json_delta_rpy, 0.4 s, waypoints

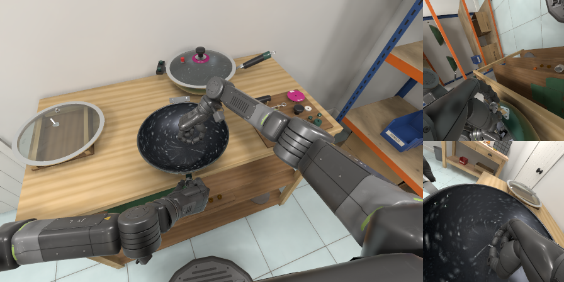R 530 -22 29, -17 1 -99, 6 100 0, 0, tips 17 35 106, 19 54 108, 7 44 67, -10 41 59, -21 40 54. L 336 2 90, 87 -2 -49, 19 93 31, 19, tips 15 -28 124, 24 -59 125, 7 -63 126, -10 -43 56, -22 -42 51. Base. Head -10 52. Camera 67 -12 630, 60 -11 -79, -17 -98 0

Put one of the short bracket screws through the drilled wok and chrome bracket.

{"right": {"position": {"x": -23.9, "y": -20.9, "z": 21.9}, "rotation": {"roll": 6.2, "pitch": -15.1, "yaw": 16.9}, "thumb": {"thumb_x": 0.2, "thumb_y": 2.5, "thumb_z": -1.2}, "index": {"index_x": 0.3, "index_y": -2.5, "index_z": -1.2}, "middle": {"middle_x": -0.1, "middle_y": 0.0, "middle_z": -0.1}, "ring": {"ring_x": 0.0, "ring_y": 0.1, "ring_z": -0.1}, "little": {"little_x": 0.2, "little_y": 0.0, "little_z": -0.1}}, "left": {"position": {"x": -0.2, "y": -0.4, "z": 0.1}, "grip": 0.03, "thumb": {"thumb_x": 1.5, "thumb_y": -22.0, "thumb_z": -7.0}, "index": {"index_x": -1.4, "index_y": 5.3, "index_z": -1.9}, "middle": {"middle_x": -2.0, "middle_y": 16.0, "middle_z": -8.0}, "ring": {"ring_x": -0.2, "ring_y": -0.3, "ring_z": 0.5}, "little": {"little_x": 0.4, "little_y": 0.0, "little_z": 0.1}}, "base": {"forward": 0.0, "left": 0.1, "turn_left": 0.0}}
